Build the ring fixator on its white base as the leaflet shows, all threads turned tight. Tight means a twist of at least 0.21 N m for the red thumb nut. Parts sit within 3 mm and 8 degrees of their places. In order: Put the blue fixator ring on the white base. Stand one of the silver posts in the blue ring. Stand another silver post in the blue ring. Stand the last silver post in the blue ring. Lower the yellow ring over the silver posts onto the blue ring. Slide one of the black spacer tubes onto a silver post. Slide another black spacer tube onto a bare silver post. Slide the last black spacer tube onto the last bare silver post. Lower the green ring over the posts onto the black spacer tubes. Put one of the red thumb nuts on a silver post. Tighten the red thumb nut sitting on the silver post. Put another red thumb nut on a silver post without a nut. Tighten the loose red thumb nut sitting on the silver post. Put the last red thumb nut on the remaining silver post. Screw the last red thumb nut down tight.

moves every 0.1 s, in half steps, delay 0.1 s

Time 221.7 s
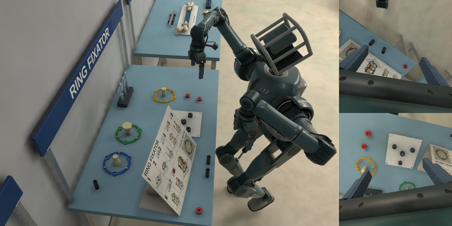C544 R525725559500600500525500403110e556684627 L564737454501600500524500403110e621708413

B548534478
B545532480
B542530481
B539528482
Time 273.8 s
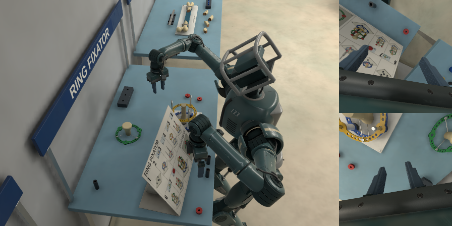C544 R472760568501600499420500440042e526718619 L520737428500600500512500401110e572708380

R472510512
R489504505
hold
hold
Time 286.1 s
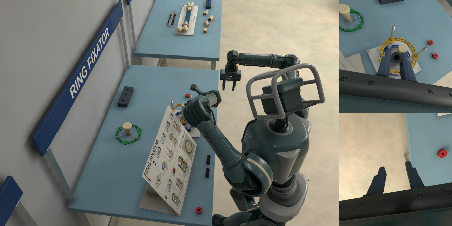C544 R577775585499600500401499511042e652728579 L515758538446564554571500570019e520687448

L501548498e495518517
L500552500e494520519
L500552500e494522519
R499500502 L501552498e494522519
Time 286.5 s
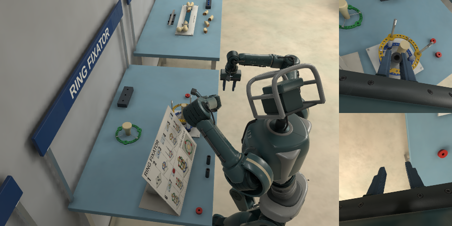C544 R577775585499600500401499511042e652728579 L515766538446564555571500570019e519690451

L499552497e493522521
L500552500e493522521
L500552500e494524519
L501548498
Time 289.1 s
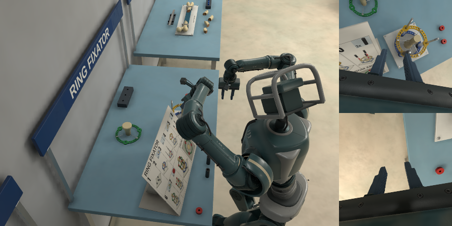C544 R572777562500600501401500513039e645725580 L511742517468589533571500570036e511685426

R474506390 L477478398472500474500
R474506390498502499500e426472498 L477484398470500474500
R473506392498502499500e417470494 L475484397470500474500
R474506396500504500500e413470488 L475486397472498474500
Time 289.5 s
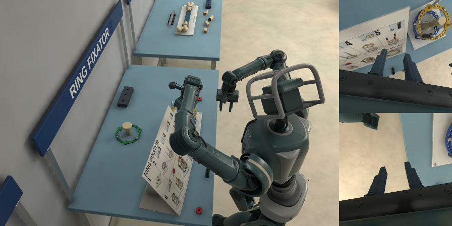C544 R567778539500600500401500515039e629719580 L506738495486598515572500570036e506688413

R476506402e413474483 L479486405475498478500
R482504427499502502500 L483490429479498482500
R490502454 L489494456485500489500
R496502479 L496498479
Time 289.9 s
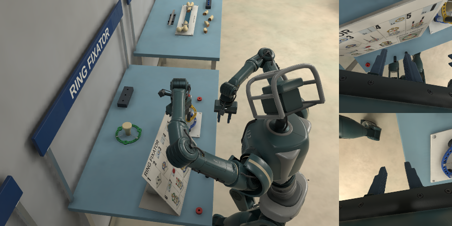C544 R563779522500600501401500517039e615715576 L503735480500600501572500570036e504691405

R499500493
hold
L499502502
hold
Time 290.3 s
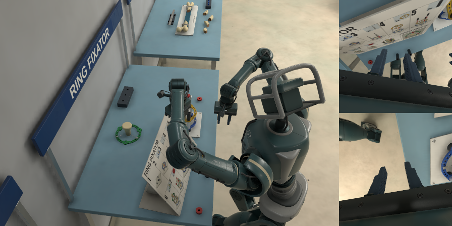C544 R563779522500600500401500517039e614715576 L503735479500600500572500570036e504691405

hold
hold
R499500502 L499502502
hold
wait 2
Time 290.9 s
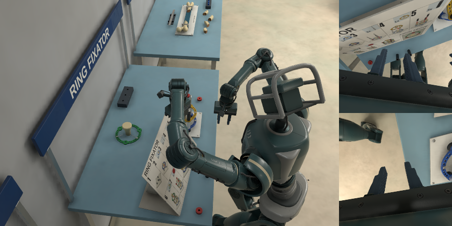C544 R562779522500600500401500517039e614715576 L502735479500600500572501570036e504691405

B501499504
B502497515
B503495530
B505493545
B507491557
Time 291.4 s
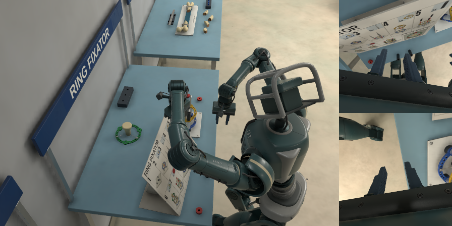C544 R558779521500600500401500511039e604715578 L501735474500600499567501574036e508691399

B508489567
B508488571
B508488571
B508489568
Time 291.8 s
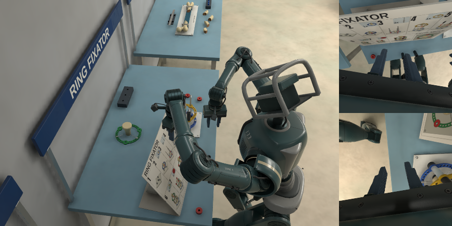C544 R546779515500600500400500491039e578715581 L498735459500600500551501586036e521691386

B508490561
B506492550
B504494536
B502497521
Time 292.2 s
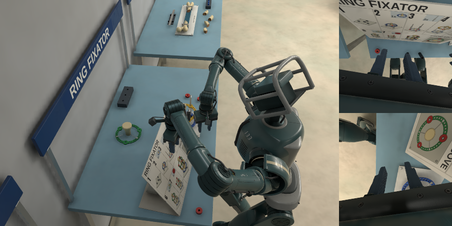C544 R535779508500600500404500473039e559715579 L499735444500600500535500594036e532691378

hold
hold
hold
hold
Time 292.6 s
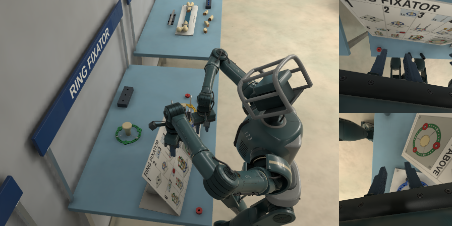C544 R534779507500600500404500472039e557715579 L499735443500600499534501594036e532691377

hold
R502502490
R506504476
R511506454
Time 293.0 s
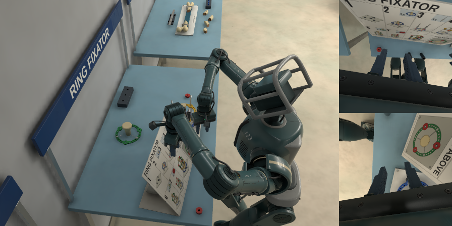C544 R535779506500600500404500472039e555715577 L499735443500600499534501594036e532691377

R515510435
R519514421500502500500
R521518417
R519524424e452492425
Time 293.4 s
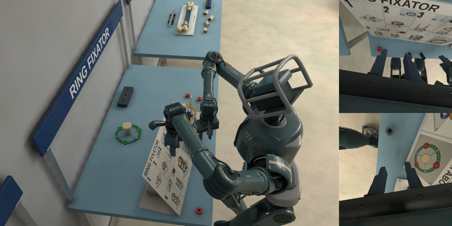C544 R538781492500600500404500473039e544713563 L499735443500600499534501594036e532691377

R515530437
R509528461
R504522481499502498500
R500512494
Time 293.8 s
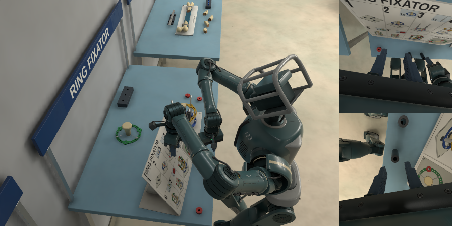C544 R541788480500600500404500473039e538714553 L499735443500600499534501594036e532691377

hold
hold
hold
R502512499
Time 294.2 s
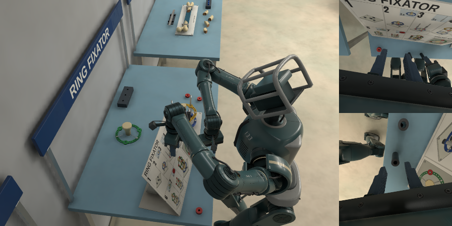C544 R541788480500600500403500474039e538714553 L499735443500600499534501594036e532691377

R502528499501498502500
R502548499
R500558500498500501491
R500550500
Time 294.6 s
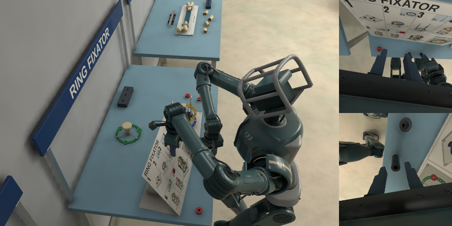C544 R541797480500600500404500473039e535719551 L499735443500600499534501594036e532691377

R500532500
R500514500
hold
hold
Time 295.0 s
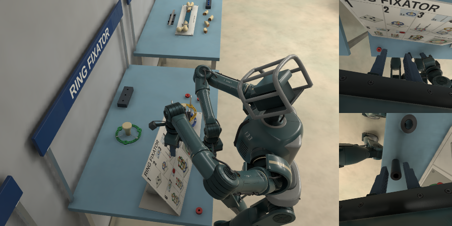C544 R541801480500600500404500473030e535721551 L499735443500600499534501594036e532691377

R500500500500500500470
hold
hold
hold
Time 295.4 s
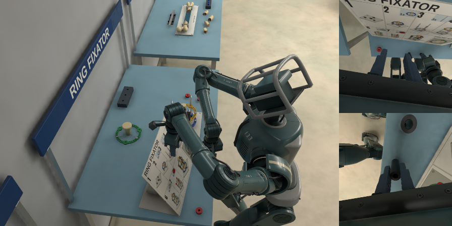C544 R541801480500600500404500473019e535721551 L499735443500600499534501594036e532691377

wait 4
R500500497
hold
hold
hold
R498484501
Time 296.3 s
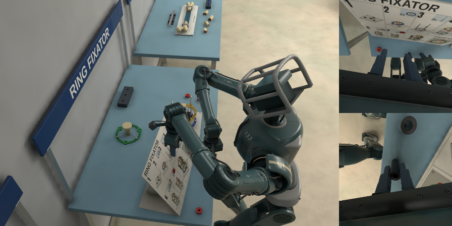C544 R542801480500600500404500473019e534722551 L499735443500600499534501594036e532691377

R498466504
R490442516
R482424531e534456540
R472418550
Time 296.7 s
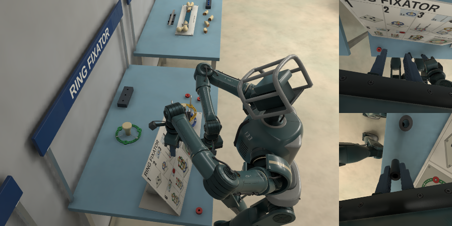C544 R540792482499600500404499473019e539715556 L499735443500600499534501594036e532691377

R462424564
R456434574
R452442580
R451448584
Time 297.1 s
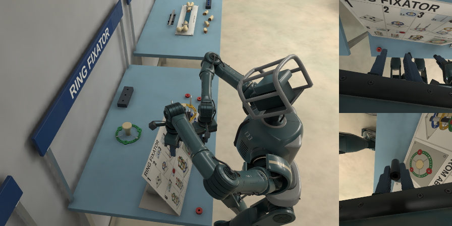C544 R532777496499600499404499473019e550712571 L499735443500600499534501594036e532691377

R449450585503500500500
R451450584
R449452582
R449452582e533496524
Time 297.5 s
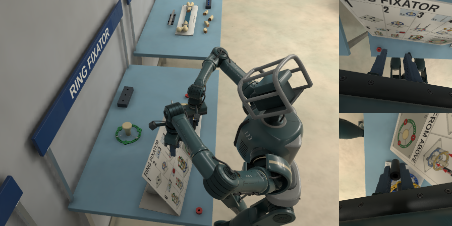C544 R521766514499600500404499473019e559713580 L499735443500600499534501594036e532691377

R449452585e528494518
R451452584
R449452585
R448454584
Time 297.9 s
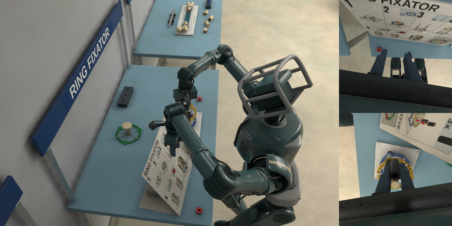C544 R510756532499600500404499473019e564712583 L499735443500600499534501594036e532691377

R448458584
R453468577
R459482566
R472500545
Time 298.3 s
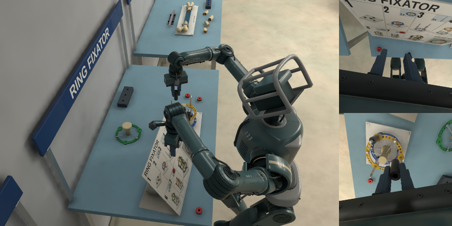C544 R499748549499600500404499473019e564712583 L499735443500600499534501594036e532691377

R487512524
R495512510
hold
hold
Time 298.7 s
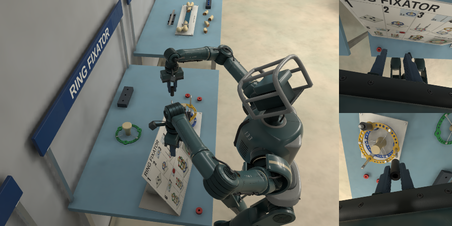C544 R496749554499600501404499473019e563713583 L499735443500600499534501594036e532691377

hold
R497512497
R495526494499500498500
R495540497e498508501
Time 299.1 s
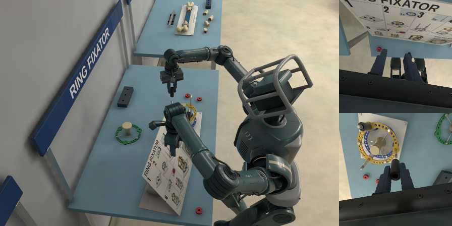C544 R496752553499600500404499473019e563714583 L499735443500600499534501594036e532691377

R496544498
R500540500
R500536500
R500534500
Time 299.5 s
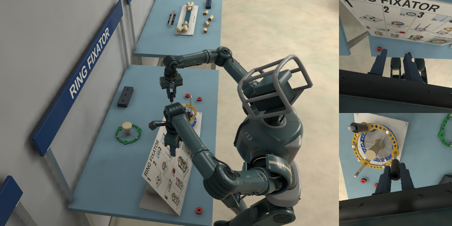C544 R495760553499600500404499473019e563717584 L499735443500600499534501594036e533691377

R500540500
R500548503
R500554503
R501554502
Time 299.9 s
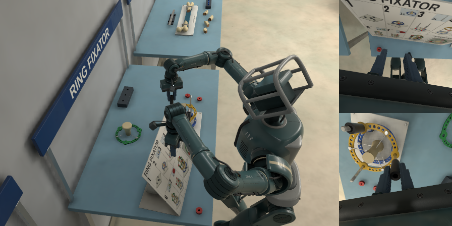C544 R495765553498600500404498473019e563719585 L499735443500600499534501594036e532691377

R501554502
R500554503
R498552501
R500552500
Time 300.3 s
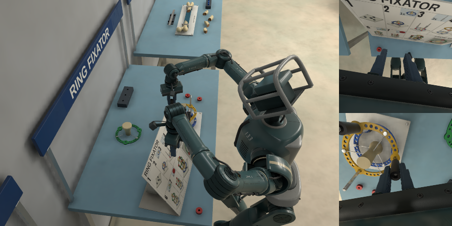C544 R495772553499600500404499473019e563722586 L499735442500600500534501594036e533691377

R501552502
R501550502
R501546502
R501534502
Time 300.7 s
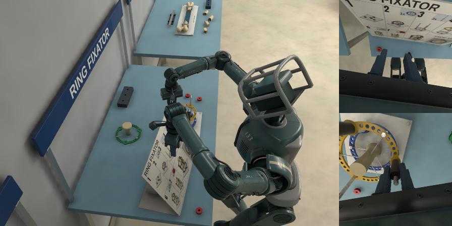C544 R495779553498600500404498473019e563725586 L499735443500600500534501594036e533691377

hold
hold
R500512500
R500504500500500497517
R500502500
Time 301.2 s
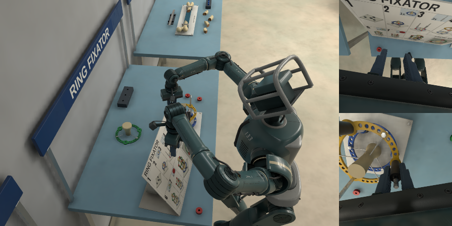C544 R495779553499600500404499473020e563725586 L499735443500600499534501594036e533691377

hold
hold
R500496500
R500484500
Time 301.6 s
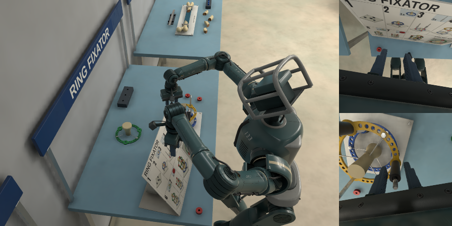C544 R495779553500600500404500473036e563725586 L499735443500600499534501594036e533691377

R500466500e503480497
R503436495
R508414491
R514412480
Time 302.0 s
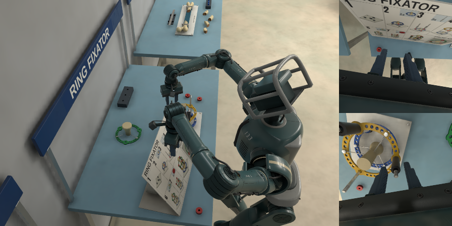C544 R496767552500600500404500473036e563719585 L499735443500600499534501594036e532691377

R525424468500500500503
R536446453
R546468443
R555492429e509482498
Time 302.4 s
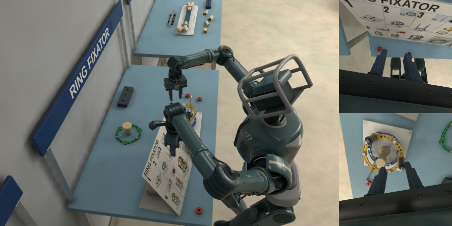C544 R505754541499600500404499473039e565714584 L499735443500600499534501594036e532691377

R562510421
R564524417
R561532414
R558538411
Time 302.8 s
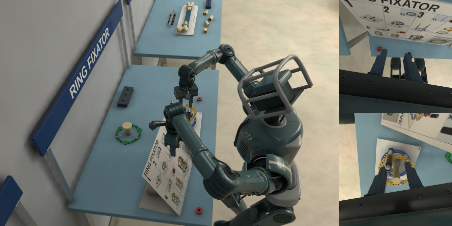C544 R518760523499600501404500473039e564712583 L499735443500600499534501594036e532691377

R553538408
R549536406e461484463
R543536403e453482451
R538536402e445484439
